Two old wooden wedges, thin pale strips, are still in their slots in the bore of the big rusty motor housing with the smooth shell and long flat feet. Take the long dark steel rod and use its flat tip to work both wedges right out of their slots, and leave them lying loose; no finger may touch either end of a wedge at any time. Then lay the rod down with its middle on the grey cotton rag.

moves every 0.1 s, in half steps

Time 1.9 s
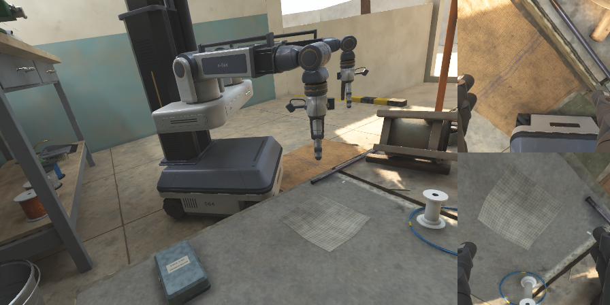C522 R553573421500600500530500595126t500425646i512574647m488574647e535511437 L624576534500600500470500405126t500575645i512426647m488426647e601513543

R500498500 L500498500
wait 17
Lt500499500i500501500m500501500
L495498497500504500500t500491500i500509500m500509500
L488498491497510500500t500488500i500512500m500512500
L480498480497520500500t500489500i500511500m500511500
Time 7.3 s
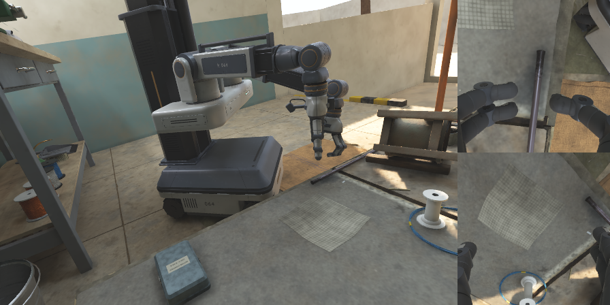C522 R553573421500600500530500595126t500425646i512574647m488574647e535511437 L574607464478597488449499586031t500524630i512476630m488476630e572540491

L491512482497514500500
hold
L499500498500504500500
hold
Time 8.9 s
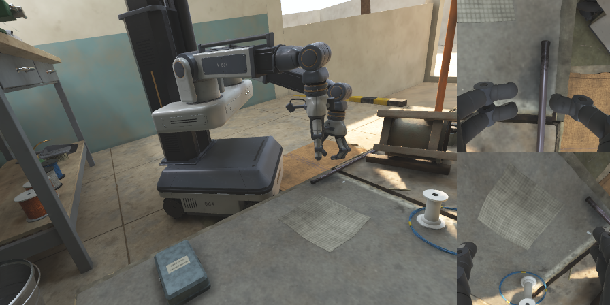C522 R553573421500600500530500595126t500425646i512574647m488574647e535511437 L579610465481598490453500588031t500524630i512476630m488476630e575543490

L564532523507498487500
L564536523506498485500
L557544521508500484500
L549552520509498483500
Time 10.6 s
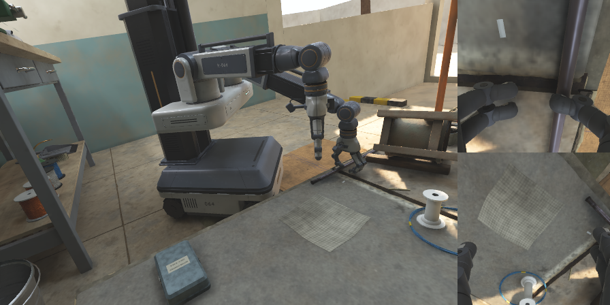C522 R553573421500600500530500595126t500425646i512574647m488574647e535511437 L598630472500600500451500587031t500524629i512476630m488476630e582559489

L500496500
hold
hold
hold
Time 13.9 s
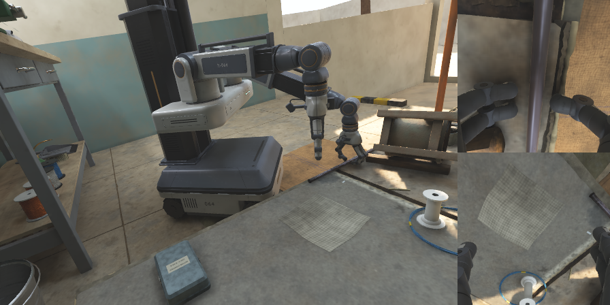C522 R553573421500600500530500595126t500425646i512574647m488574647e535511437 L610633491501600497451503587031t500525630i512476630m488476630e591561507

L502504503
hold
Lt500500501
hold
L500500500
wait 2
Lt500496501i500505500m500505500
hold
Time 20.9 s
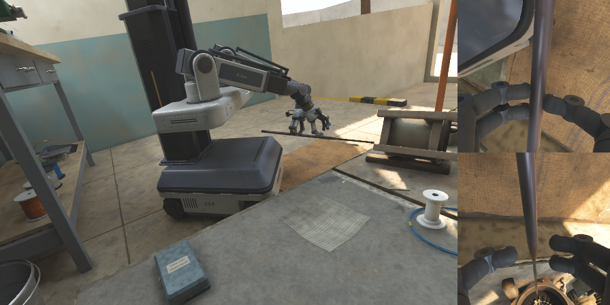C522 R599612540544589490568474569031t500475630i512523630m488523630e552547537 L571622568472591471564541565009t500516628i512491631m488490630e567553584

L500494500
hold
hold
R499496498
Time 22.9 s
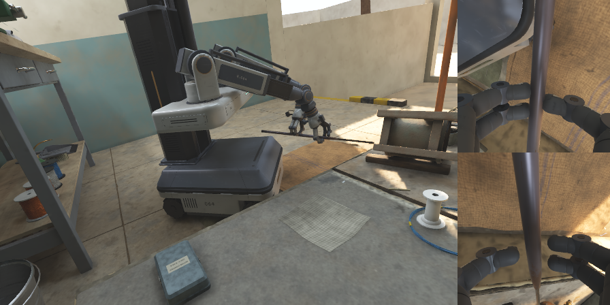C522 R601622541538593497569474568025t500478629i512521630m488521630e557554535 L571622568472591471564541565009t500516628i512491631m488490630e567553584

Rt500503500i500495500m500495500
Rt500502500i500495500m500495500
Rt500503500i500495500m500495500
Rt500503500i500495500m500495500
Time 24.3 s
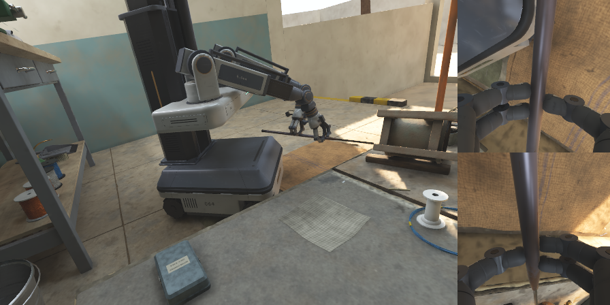C522 R601622541538592497569474568008t500485628i512511630m488511630e557554535 L571622568472591471564541565009t500516628i512491631m488490631e567553584

R509498488 L509496488500500503500
R519500475500498503500 L517496474500498503500
R528502465498498504500 L526496462498498504500
R532502460497496505500 L529496457498498504500
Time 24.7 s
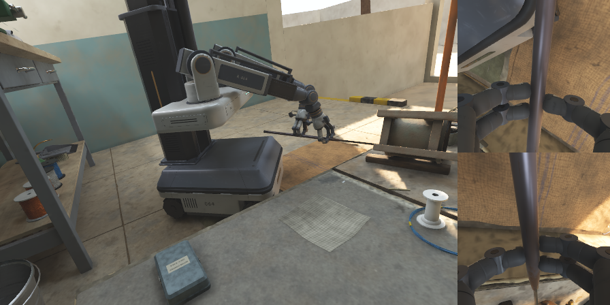C522 R605623536536593496568476569008t500485628i512510630m488511630e561554532 L575622562470590470562543566009t500516628i512491631m488490630e571554581

R533500458 L534496456498498504500
R533498458498498504500 L532494457497496502500
R530498464 L532494462
R526498472 L528494471
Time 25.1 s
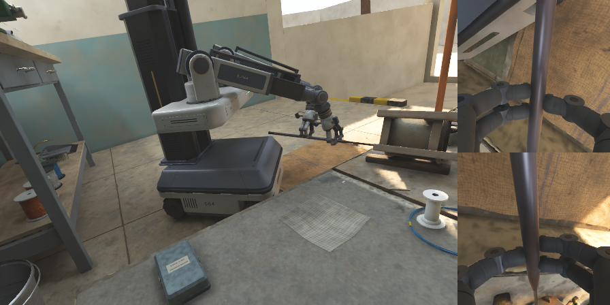C522 R611623528534594496568479570008t500485628i512511630m488511630e568555526 L582622554468589468560545566009t500516629i512491631m488490630e578555575

R516496482 L518494484
hold
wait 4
R498498501
hold
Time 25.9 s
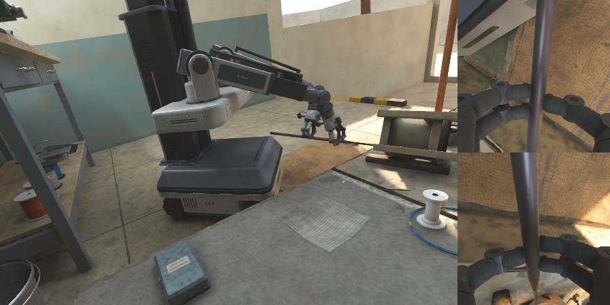C522 R613623526534594496568479570008t500485628i512511630m488511630e570555524 L583622552469589468560545566009t500516629i512491631m488490630e580555574

hold
hold
R503496498 L506494498
R508496494 L511492494
R511496491 L513492490
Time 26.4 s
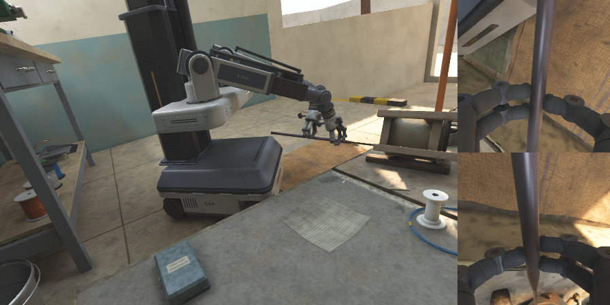C522 R614623526534594496568479570008t500485628i512511630m488511630e571555523 L584622552469589468560545566009t500516629i512491631m488490630e581555573

R509496493 L510494490
R506496495 L508494494
L503494498
hold
Rt500513493i500488493
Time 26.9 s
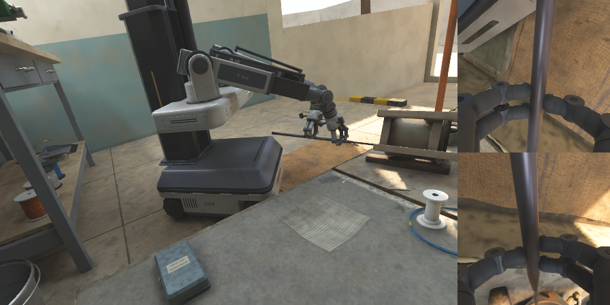C522 R615623525534594496568479570008t500485628i512510630m488511630e572555523 L585622550469589468560545566009t500516629i512491631m488490630e582555572

hold
R497496500
R498496497 L500494497
R501496494 L503494495
R502498493 L505494493
R505498493 L506494495t500488494i500511492m500512492
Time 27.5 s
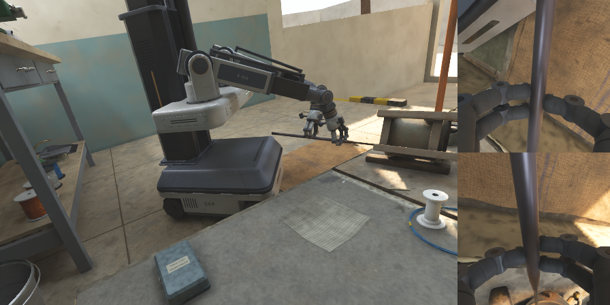C522 R615623525534594496568479570008t500485629i512511630m488511630e572555522 L585622550469589468560545566009t500516629i512491631m488490630e582555572

hold
R503496495
hold
hold
R507496492 L506494495
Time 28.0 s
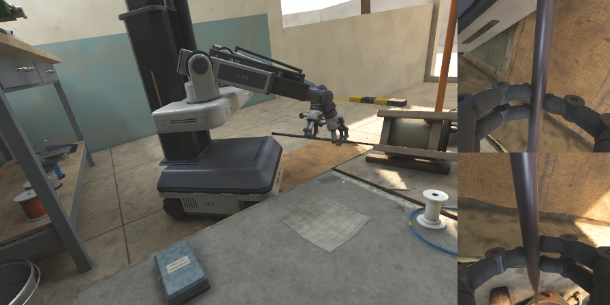C522 R615623525534594496568479570008t500485628i512511630m488511630e572555522 L585622550469589468560545566009t500517629i512491630m488491630e582555572

R510496490 L508494494
hold
R505496493
hold
R503496495
L502494499
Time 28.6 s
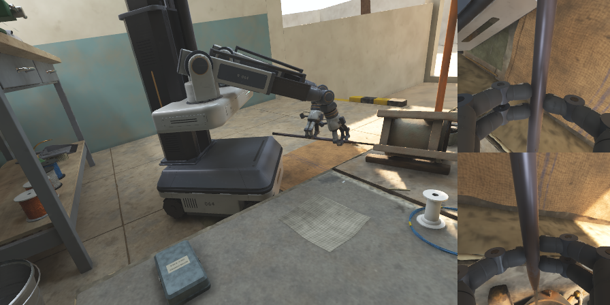C522 R616623524534594496568479570008t500485628i512511630m488511630e573555522 L586622549469589467560545566009t500517629i512491630m488491630e583555571

R507498489 L506494495
R512498486 L509494493
L509494493
L505494496
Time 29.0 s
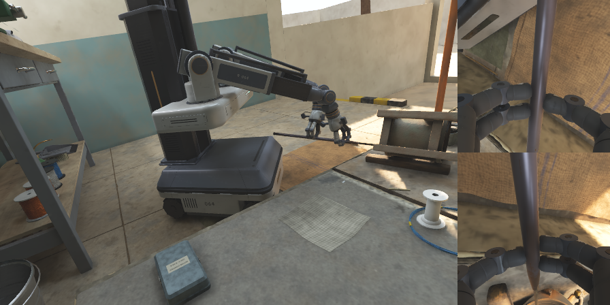C522 R617623522534594496568479570008t500485628i512511630m488511630e574555521 L587622548469589468560545566009t500517629i512491630m488491630e584556570

hold
hold
R511498489 L509494493
R520498480 L519494485
R532498467 L532496472
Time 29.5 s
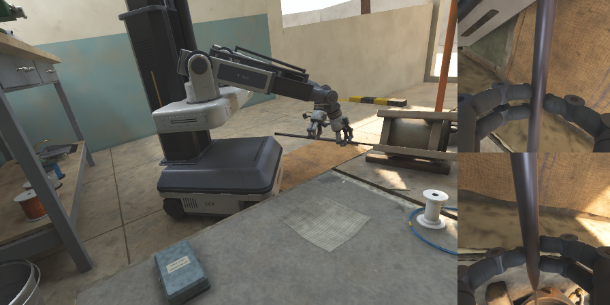C522 R619623520534594496568479570008t500485628i512511630m488511630e576555519 L589622546469589468560545566009t500517629i512491630m488491630e586556569

R542498457 L542496462
R555498444 L553494451
R562498436t500512494i500487492m500488494 L560494443
R565498434 L564496439
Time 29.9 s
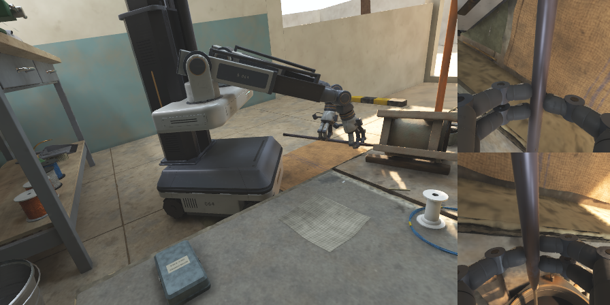C522 R630623510534594496568479570008t500485629i512511630m488511630e585556512 L600622535469589468560545566009t500517629i512491630m488491630e596557561

R563496438 L560496443t500487492i500510494m500511493
R549494452 L545490457503500500500
R529490469501500502500 L527484473
R507488492502500503500 L503478498502500503500
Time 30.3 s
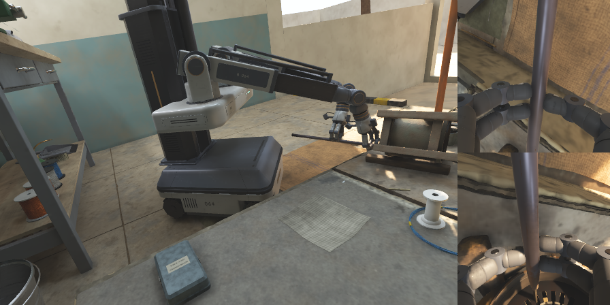C522 R639623501533594496568479570008t500485629i512510630m488511630e595556504 L609621527468590469560545566009t500517629i512491630m488491630e606557552

R484486512505500503500 L482476516504500505500
R462484535505500503500 L460474539505500506500
R445484553505500503500 L442472556505500503500
R432488566502500503500 L432478569
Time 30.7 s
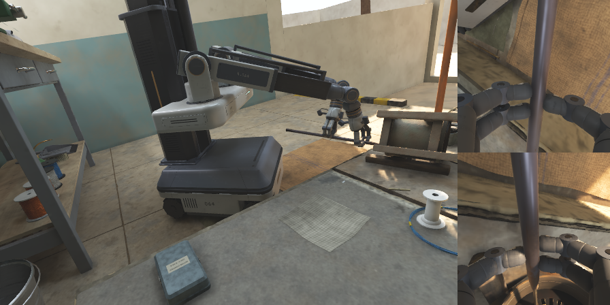C522 R630620509531595499569479569008t500485629i512510630m488511630e590553507 L601617535465589472559544568009t500517629i512491630m488491630e601553556

R428492570 L427490572500500500500
R432506566496500495500 L429514568495500497500
R440518557493500491500 L437530559492500493500
R455516543 L452524545495500494500
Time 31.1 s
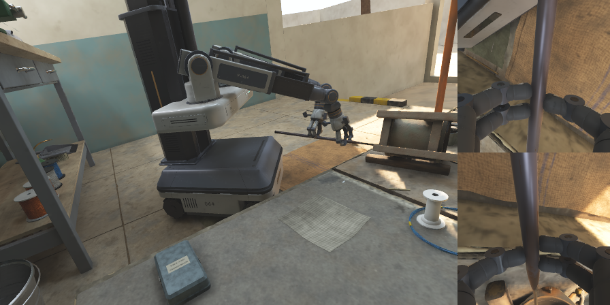C522 R617622522534594496568479570008t500485629i512510630m488511630e576554519 L588622548468589468560545566009t500517629i512491630m488491630e586554569

R471506531499500496500 L468508533499500496500
R484500518508500491500 L482496522508500491500
R494498512518500484500 L491496515518500484500
R505498509524500479500 L500496510524500479500
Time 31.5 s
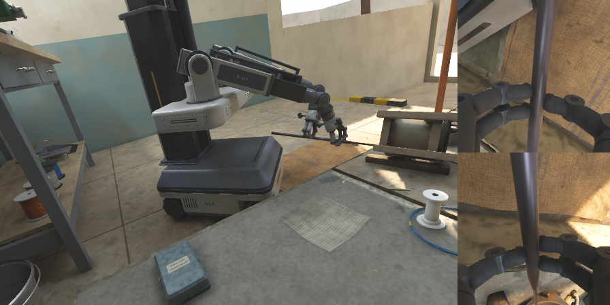C522 R615623526541591502566468568008t500485629i512510630m488511630e569556521 L585622552475594475563535569009t500517629i512491630m488491630e579554571

R512498509524500479500 L507496509524500476500
R513496507519500482500 L509494508518500481500
R511496504513500487500 L508494507513500487500
hold
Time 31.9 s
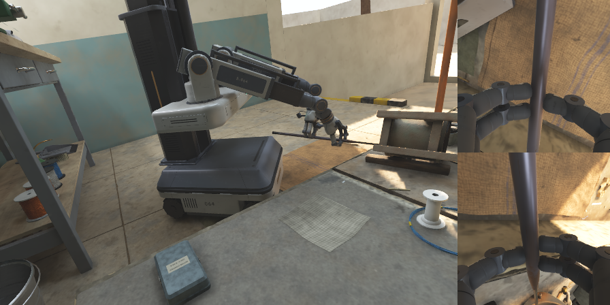C522 R617623528551585512562454564008t500485629i512510630m488511630e565558517 L587623553486598486566520572009t500517629i512491630m488491630e574551566

hold
R502496499502500499500 L500494503
hold
hold
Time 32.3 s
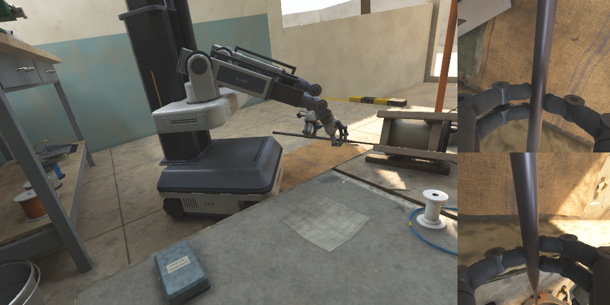C522 R617623528551585513562453564008t500485629i512510630m488511630e564559516 L587623554486598486566520572009t500517629i512491630m488491630e574551566

R506498495 L502494496
R508498491 L504494492
R510496487 L507494489
R511496489 L508494491
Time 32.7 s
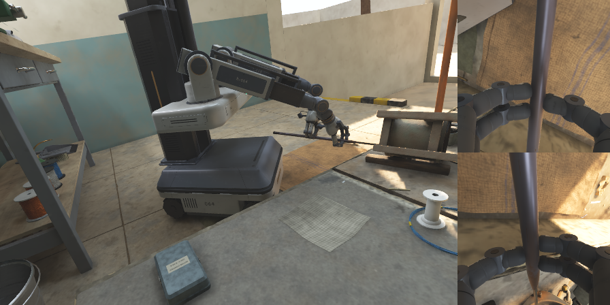C522 R618623526551585513562453564008t500485629i512510630m488511630e565559515 L588623552486598486566520572009t500517629i512491630m488491630e575551565

hold
L502494499t500486491i500509494m500510493
R505496496
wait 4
L500494497
hold
hold
L502494499
hold
R506496495 L505494496
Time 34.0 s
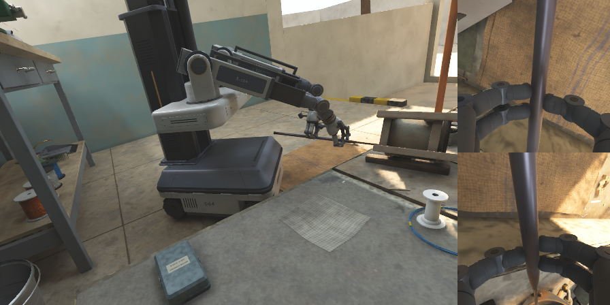C522 R618623526551585513562453564008t500485629i512510630m488511630e566559515 L588623552486598486566520572009t500517629i512491630m488491630e575551564

R509496493 L508494494
R511496491 L508494491
hold
L503494498
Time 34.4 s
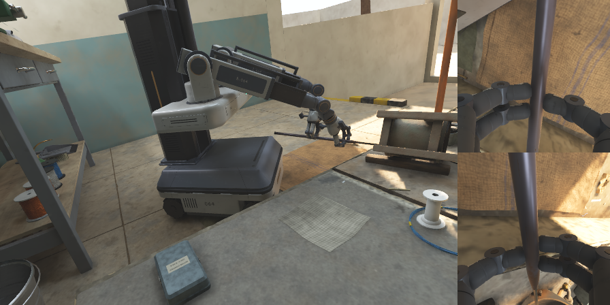C522 R619623525551585513562453564008t500485629i512510630m488511630e567559514 L589623551486598486566520572009t500516629i512491630m488490630e576551563

hold
hold
R511498491 L509494493
R522498483 L520494484
R535498470 L535496473502502499500
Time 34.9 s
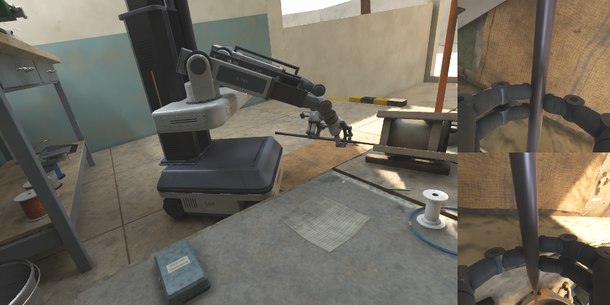C522 R621623524551585513562453564008t500485629i512510630m488511630e568559513 L591623549486598486566520572009t500516629i512491630m488490630e578551562

R546496459 L546496461
R558498447 L556496448
R564498439 L563494441499500498500
R567498437 L566494438
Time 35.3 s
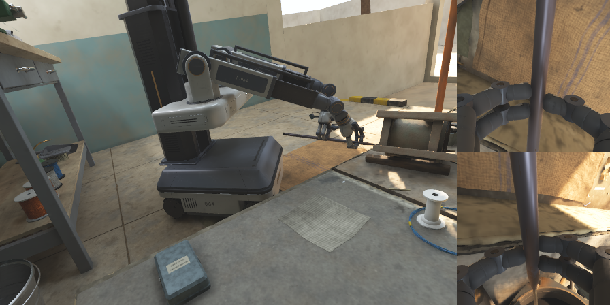C522 R631623514551585513562453563008t500485629i512510630m488511630e578560505 L602623540486598487567519572009t500516629i512491630m488490630e588552554

R564498439 L561496442
R549498452 L547496456
R529496469 L529494472
R503494495 L502494496
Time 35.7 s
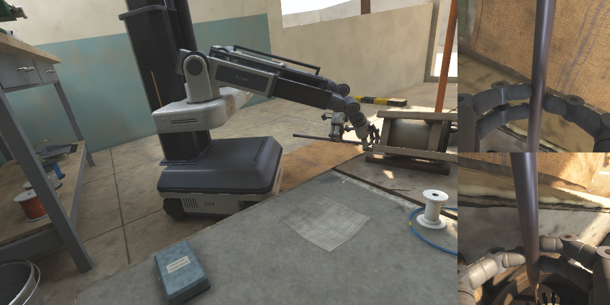C522 R641623504551585513562453563008t500485629i512510630m488511630e588561497 L612624530486598487567519572009t500516629i512491630m488490630e598553546

R482496516 L481492518
R460496539 L458492541
R445496553 L444492554
R434496565 L432492566
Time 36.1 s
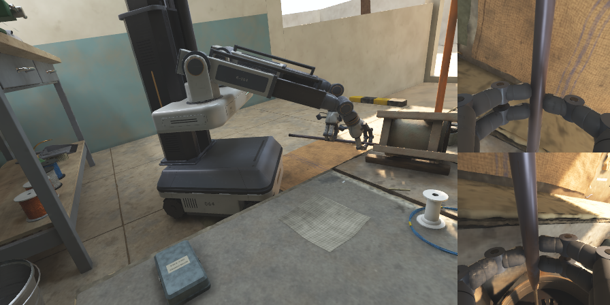C522 R635623511551585513562453564008t500485629i512510630m488511630e581560502 L605623536487598486567519572009t500516629i512491630m488490630e591553551

R429496568 L429492571
R434498565 L432494566
R443496557 L440494557
R457498542 L455494543
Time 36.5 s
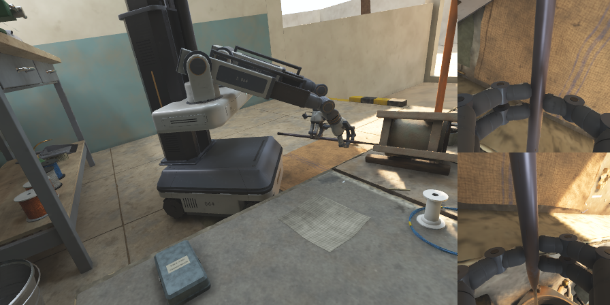C522 R622623524551585513562453564008t500485629i512510630m488511630e569559513 L592623549487598486567519572009t500516629i512491630m488490630e578551563

R466498532498500501500 L465492533500500503500
R467494529495500507500 L465486530495500507500
R458488533491500512500 L456480535491500512500
R447482539490500516500 L445474540488500517500
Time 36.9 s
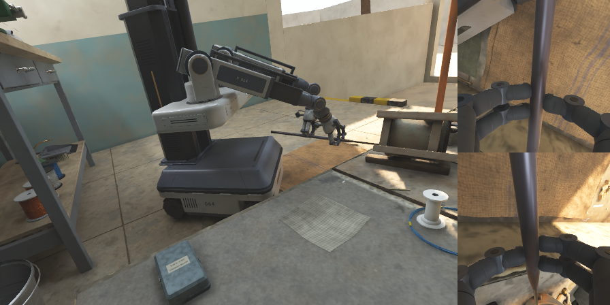C522 R614622531548587510563458565008t500485629i512510630m488511630e563557520 L584622556483597483566524571009t500516629i512491630m488490630e572550570

R441482541486500518500 L441472544486500518500
R444482542486500518500 L444474542486500518500t500486490i500509495m500510494
R452484535488500517500 L452476535490500516500
R470490521 L472484522495500509500
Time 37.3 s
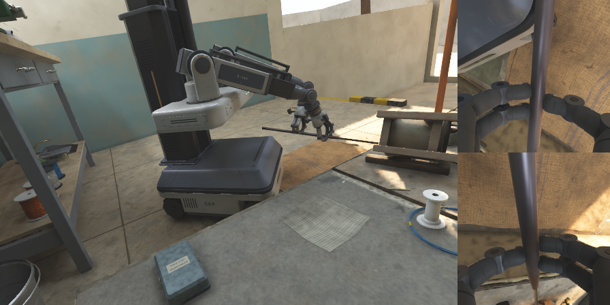C522 R602619539537593502568472568008t500485629i512510630m488511630e558551530 L572617564471592474562539568009t500516629i512491630m488490630e568549580

L489490509498500504500
R498498501
hold
Rt500509496i500490494m500491496
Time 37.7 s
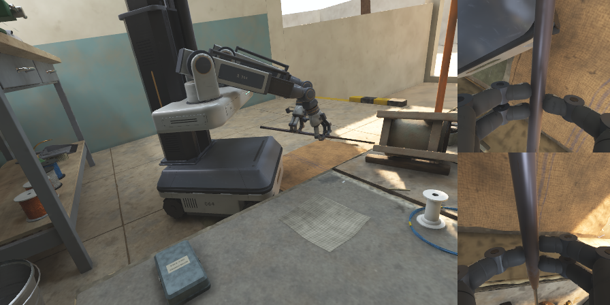C522 R601619540536593501568473568008t500485629i512510630m488511630e558551532 L571617565469591474561541568009t500516629i512491630m488490630e568549581

Rt500503499i500496498m500497499
Rt500499500i500501500m500501500
Rt500498500i500502500m500502500
Rt500497499i500503499m500503499
Rt500496500i500504500m500504500
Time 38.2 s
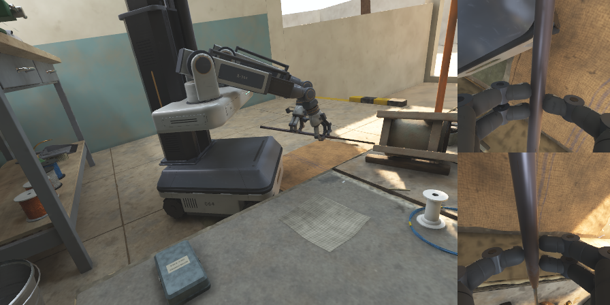C522 R601619540536593501568473568013t500482630i512513630m488513630e558551532 L571617565469591474561540568009t500516629i512491631m488490631e568549581

Rt500491501i500510500m500510500
Rt500495500
Rt500498500m500506500
hold
